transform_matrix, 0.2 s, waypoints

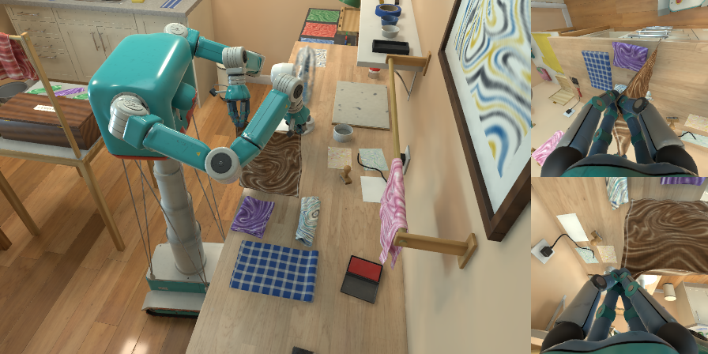R 544 -123 1259, 22 33 -92, -59 79 14, 0, tips 0 -5 125, 7 0 128, 0 7 128, -5 0 127. L 334 -87 1251, 9 -47 -88, -57 70 -43, 0, tips 0 3 123, 9 0 126, 0 -8 128, -8 0 125. Base. Camera 507 -1156 2011, -6 72 -69, 100 7 -1
right matrix: -0.775 -0.592 0.220 0.544 -0.512 0.793 0.330 -0.123 -0.370 0.143 -0.918 1.259; gripper: 0.000; thumb: 0.000 -0.005 0.125; index: 0.007 0.000 0.128; middle: 0.000 0.007 0.128; ring: -0.005 0.000 0.127
left matrix: -0.816 -0.570 0.094 0.334 -0.541 0.698 -0.469 -0.087 0.202 -0.434 -0.878 1.251; gripper: 0.000; thumb: 0.000 0.003 0.123; index: 0.009 0.000 0.126; middle: 0.000 -0.008 0.128; ring: -0.008 0.000 0.125
base: 0.000 0.000 0.000

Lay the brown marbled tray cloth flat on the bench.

right matrix: -0.740 -0.640 0.205 0.547 -0.551 0.753 0.360 -0.117 -0.385 0.153 -0.910 1.239; thumb: 0.000 0.009 0.117; index: -0.016 0.000 0.116; middle: 0.000 -0.015 0.117; ring: 0.014 0.000 0.116
left matrix: -0.828 -0.551 0.098 0.333 -0.532 0.719 -0.447 -0.084 0.176 -0.423 -0.889 1.231; thumb: 0.000 -0.010 0.116; index: -0.014 0.000 0.112; middle: 0.000 0.018 0.113; ring: 0.014 0.000 0.111
